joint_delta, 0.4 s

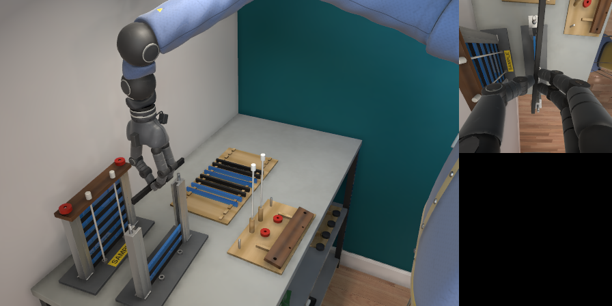R joints 106 18 -115 93 -70 15 -15, 802 -19 315, -1 -1 -100, -100 2 1, 3, tips 0 -13 176, 15 13 177, -15 13 177. Torso joints 866. Base. Camera 217 637 907, 41 -75 -52, -88 -47 -2

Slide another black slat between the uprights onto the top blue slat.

R480475485492528484458497t500515493i500489496m500487495 T501 B500500500
